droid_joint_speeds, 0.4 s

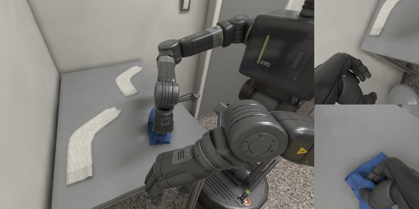R joints 77 24 -82 79 72 -102 -13, 468 -179 232, -31 -72 -62, 25 57 -78, 3, tips 17 41 122, 18 61 125, 4 58 124, -12 55 122, -27 57 109. L joints 89 26 -83 71 75 -57 -1, 645 93 338, 12 12 -98, -71 70 0, 31, tips 15 -24 124, 21 -70 125, 4 -70 125, -12 -70 122, -27 -72 109. Torso joints 286. Base. Camera 760 209 707, -44 -65 -62, -83 56 0

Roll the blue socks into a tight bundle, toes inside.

[-0.01, -0.05, -0.01, -0.06, -0.03, 0.02, -0.04, 0.94, -0.013, -0.101, 0.052, 0.002, 0.059, 0.023, -0.003, 0.033, 0.013, 0.000, 0.019, 0.000, 0.000, 0.016, 0.000, 0.00, 0.00, 0.00, -0.01, 0.00, 0.00, -0.01, 0.67, 0.000, 0.000, 0.000, 0.000, 0.000, 0.000, 0.000, 0.000, 0.000, 0.000, 0.000, 0.000, 0.000, 0.000, 0.000, 0.000, 0.000, 0.000, 0.000]
